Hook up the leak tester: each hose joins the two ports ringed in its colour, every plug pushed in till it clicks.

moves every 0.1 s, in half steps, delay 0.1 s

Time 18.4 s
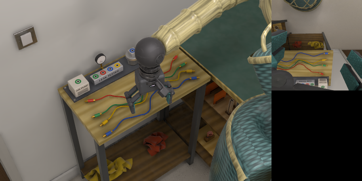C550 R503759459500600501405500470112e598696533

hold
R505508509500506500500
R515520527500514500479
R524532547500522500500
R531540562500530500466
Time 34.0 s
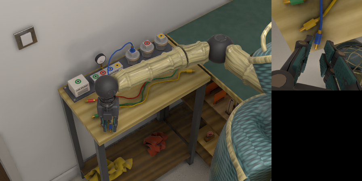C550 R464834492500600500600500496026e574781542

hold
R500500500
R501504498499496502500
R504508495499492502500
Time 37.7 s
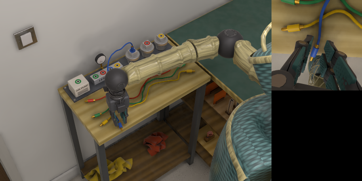C550 R473836503500600499593501538026e585779548

hold
hold
R501506498500516497500
R501512498500530497500
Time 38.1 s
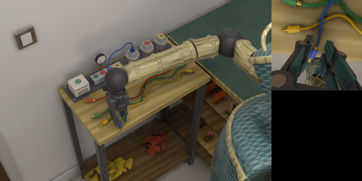C550 R473836503499600500591501541026e585779548

R501520498501522498500
R501524498
R501520498
R500512500
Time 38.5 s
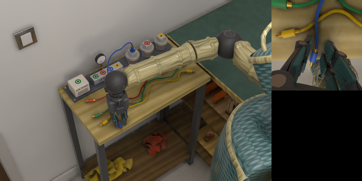C550 R473839503501600500596499527026e584781548

R500506500
hold
R498502499500500500474
hold
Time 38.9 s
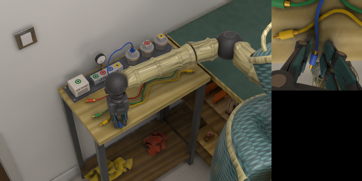C550 R473841503500600501596499527026e584781548

hold
hold
hold
hold
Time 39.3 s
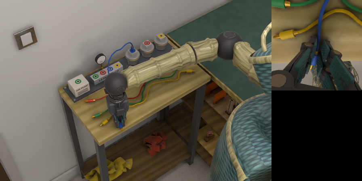C550 R473841503501600501596499527012e584782548

R500486500
R500472503503500502500
R500456510509498505500e504474505
R501448516515498507500
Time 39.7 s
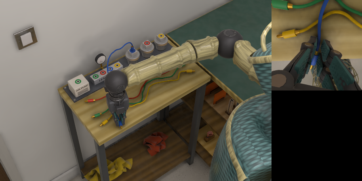C550 R473838503500600501596500527011e585780548

R499444524521496509500
R498444532526494512500
R499450537530494513500
R501460544532494515500
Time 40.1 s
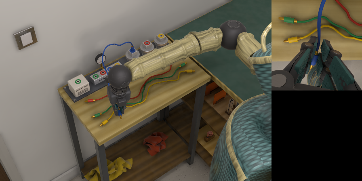C550 R472825509491598519595503531011e586769550

R499470550533494516500
R498478554533494516500
R499484557532494515500e527472511
R499486560532494515500e527480511
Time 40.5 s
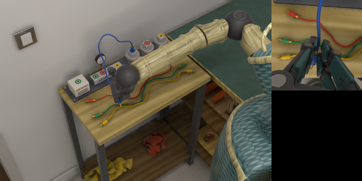C550 R472819521479589542593505536011e590759552

R500488558533492516500
R500488558533494516500
R500490558532494515500
R500490558532494515500
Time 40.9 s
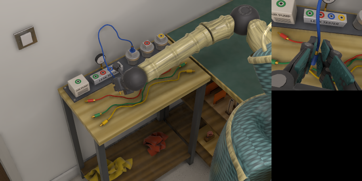C550 R472816534467573560590506542011e596754554

R500490558533494516500
R500490558533494516500
R500492558532494515500
R499494557532494515500
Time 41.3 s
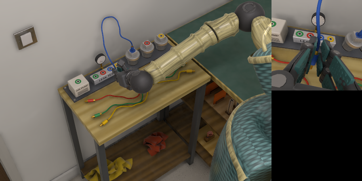C550 R472814547457552574588504548011e600751555

R497498553533494516500
R492504547533494516500
R487514540532492515500
R483520535532492515500
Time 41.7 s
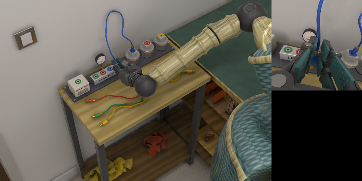C550 R471814558449528581585502553011e603753556

R481522531529494515500
R480524530526496512500
R479520527520496510500
R480514525512496507500
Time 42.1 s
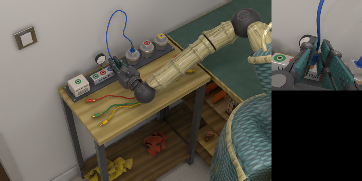C550 R467819565444505583583498556011e599759555

R484510523506498502500
R488506519
R494502508
hold
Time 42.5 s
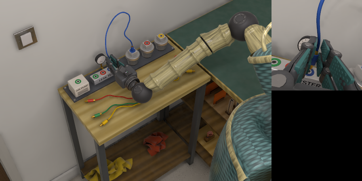C550 R463821570443500582582498557011e597763555

R500498500
hold
hold
R497504500
R497508500e488502496
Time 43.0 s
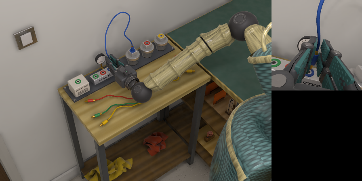C550 R463821570443501582582498557011e597763555

R497510500
R498508499
R500510497
R500508500
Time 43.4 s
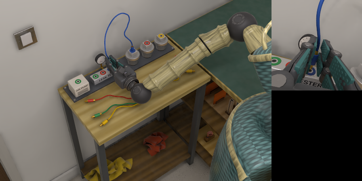C550 R463823570443500582582498557011e596763554

R500510500
R500512500
R500520500
R500530500500500500500
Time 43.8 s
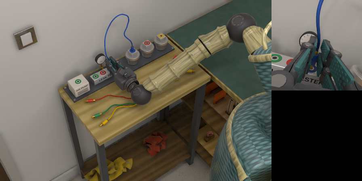C550 R463824570443500582582498557011e595765554

R499538502
R499540502
R499540502
R498536503
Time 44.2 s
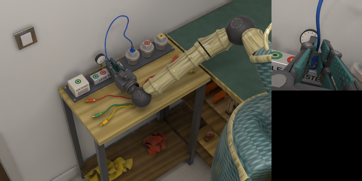C550 R463826570443497582582497557012e594768553

R498512503
R498496503
R499492502
hold
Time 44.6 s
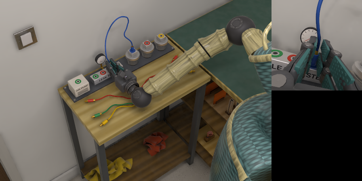C550 R463827570443499582582498557012e595767554

hold
hold
R500496500502500501514
R500498500
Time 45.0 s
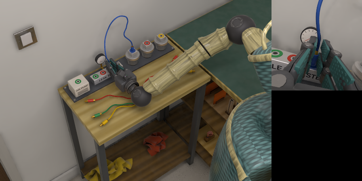C550 R463827570443501582582498557011e595767554

R501504498
R505506494
R511500486498500499500
R516494477500498497500
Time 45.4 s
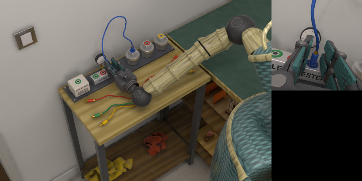C550 R463827569443500582582498557026e595767554

R520490468499494492500
R524486463501488486500
R527478462500484480500
R527476465500480474500
